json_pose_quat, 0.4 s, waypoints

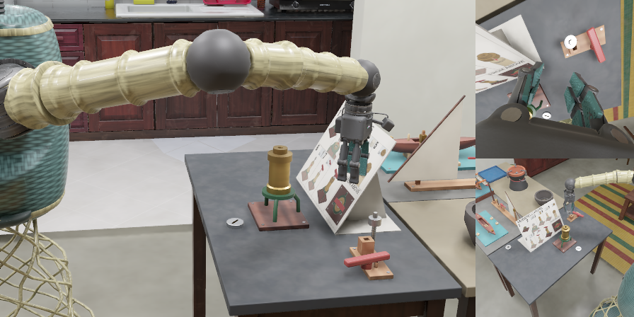R 838 -345 196, -1 0 -100, -71 -71 1, 51. Camera 79 -1743 791, 30 89 -34, 95 -31 2
{"arm": {"position": [0.838, -0.345, 0.196], "rotation": [0.001, 0.923, -0.384, -0.004], "gripper": 0.051}}

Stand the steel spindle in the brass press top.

{"arm": {"position": [0.875, -0.408, 0.135], "rotation": [-0.003, 0.979, -0.203, -0.001]}}
